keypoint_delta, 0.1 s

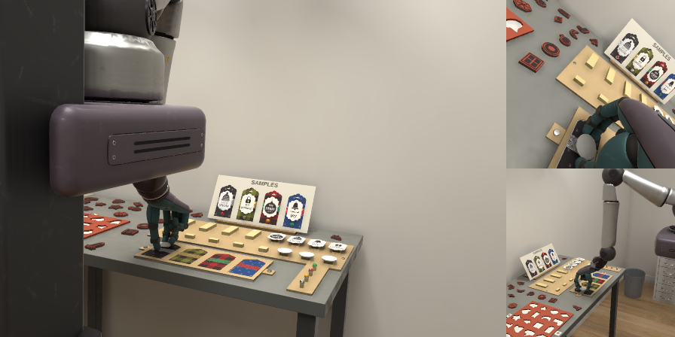R -187 329 1008, 1 100 2, 36 -2 93, 30, tips 15 25 124, 24 69 125, 7 69 125, -10 40 66, -21 39 59. Base. Camera 348, 1 15 99, 100 -6 0

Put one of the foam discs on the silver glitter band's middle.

R501504499498500497503499506t500498500i500503501m500504500r500500500l500500500 B500500500
